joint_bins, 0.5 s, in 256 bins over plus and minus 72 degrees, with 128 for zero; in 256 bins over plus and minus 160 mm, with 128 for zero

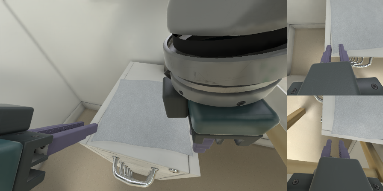R joints 49 36 -76 133 70 -115 43, 166 -153 68, -19 -22 -96, 77 -64 0, 18. L joints 63 36 -100 131 25 -69 66, 293 15 68, 44 -37 -82, -64 -77 0, 18. Torso joints 383. Head -32 48. Camera 167 -42 247, 57 -35 -74, -53 -85 0

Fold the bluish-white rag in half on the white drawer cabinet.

133 128 101 114 115 153 124 59 115 125 122 110 112 142 129 58 129 128 128
